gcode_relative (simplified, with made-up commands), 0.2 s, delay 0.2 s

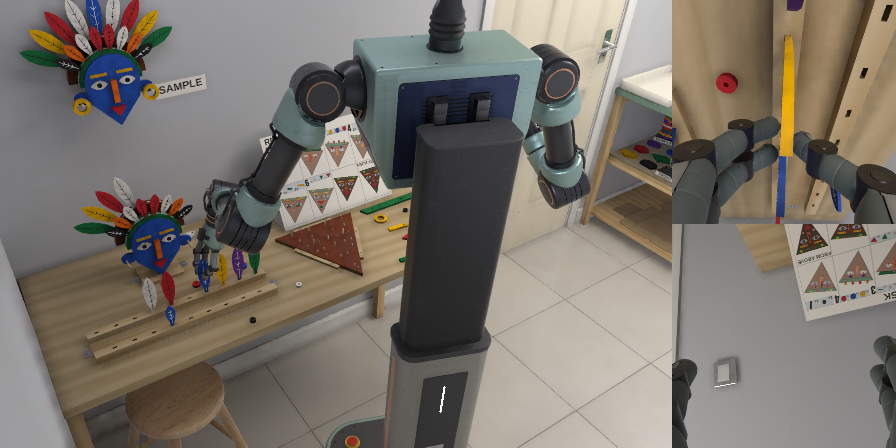R 527 -238 1225, 77 19 -60, -15 98 12, 126, tips 0 -75 146, 12 74 147, -12 74 147. L 320 505 877, -12 32 -94, -94 -34 0, 8, tips 0 13 145, 12 -11 147, -12 -12 147. Base. Camera -1028 451 1979, 79 -18 -58, -22 -98 1

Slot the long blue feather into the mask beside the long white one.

T2 G91 G1 X-0.1 Y-0.7 Z6.0 A0.0 B0.0 C0.0 S0.1
T2 M100 (thumb) 0.0 -1.1 0.0
T2 M100 (index) 0.0 1.4 0.0
T2 M100 (middle) 0.0 1.4 0.0
